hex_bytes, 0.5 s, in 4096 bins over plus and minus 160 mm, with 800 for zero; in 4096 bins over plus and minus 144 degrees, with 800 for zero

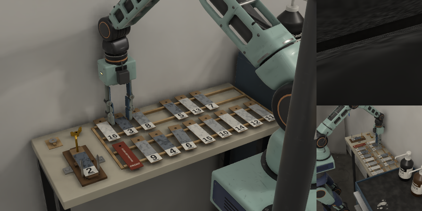R -122 707 1125, 0 100 0, 88 0 48, 44. Base. Camera 738, 0 51 86, 100 1 0

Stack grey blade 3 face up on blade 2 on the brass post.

8047FD7F87FA801800CF4800800800
